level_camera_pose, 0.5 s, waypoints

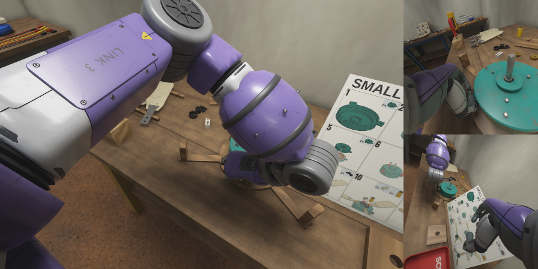R 478 170 55, 0 100 0, -34 0 94, 16, tips 17 25 106, 17 69 108, 6 44 74, -10 40 66. L 102 444 280, 10 96 28, 94 0 -35, 6, tips 18 -32 107, 18 -62 108, 6 -43 74, -10 -40 66. Base. Head 32 47. Camera 491, 0 73 68, 100 0 0
R619542264500600500466500594016t500500500i500500500m500500500r500500500 L525611320510596528594500465006t500500500i500500500m500500500r500500500 B500500500 E500500

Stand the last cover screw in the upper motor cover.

L525611320510596528594500465000t500498499i501506499r500500499
